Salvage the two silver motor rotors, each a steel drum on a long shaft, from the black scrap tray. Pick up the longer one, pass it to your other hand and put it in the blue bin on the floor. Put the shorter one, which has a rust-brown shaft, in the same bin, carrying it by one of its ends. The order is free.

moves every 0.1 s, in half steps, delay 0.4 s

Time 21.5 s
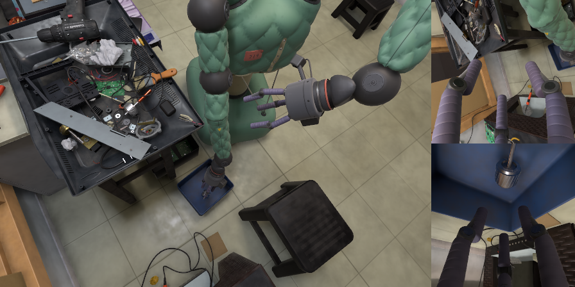C567 R518781302480590461594528517044e515649365 L533622321430570513564553556062e606522374

L391512515471524474500
L394512516471522474500
L394516521471522474500
L395518522471524474500
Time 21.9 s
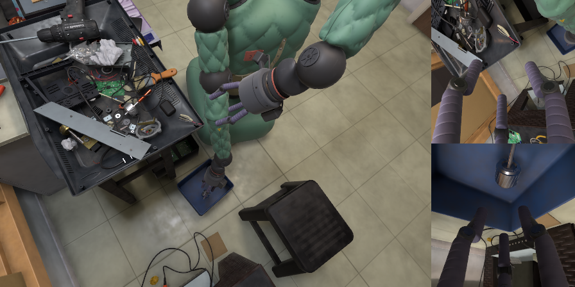C567 R518781302480590461594528517044e515649365 L513624323444582508579550535058e589520375

L396520526471524474500
L398522530468524473497
L401526535468524473500
L404532540469524475500
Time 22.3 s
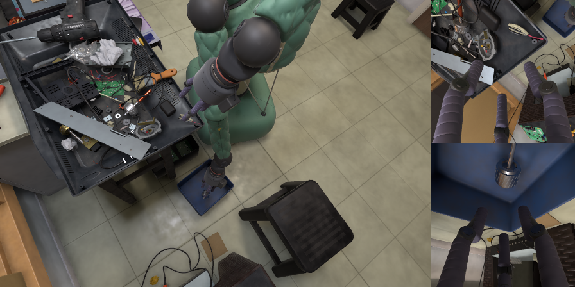C567 R518781302480590461594528517044e515649365 L494627325458591501590541516058e572521377

L409538546471524474500
L413542554471524474500
L421546561471522474500
L431548562473522478500
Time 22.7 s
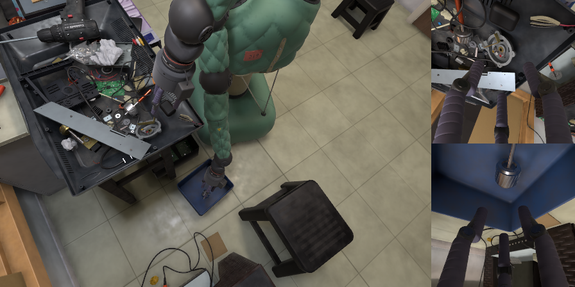C567 R518781302480590461594528517044e515649365 L477631330473596489596526496055e553526383

L450542555477518482500
L466532542485512488500
L481516525492506493500
hold
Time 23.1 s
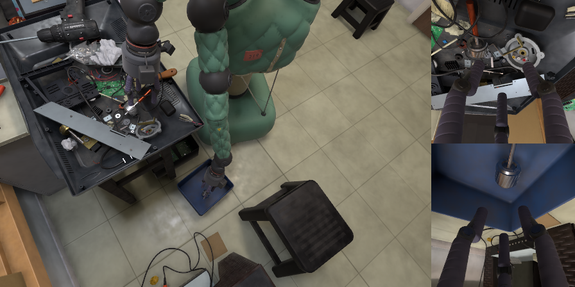C567 R518781302480590461594528517044e515649365 L460640340487596474597507477055e533536393

hold
hold
hold
hold
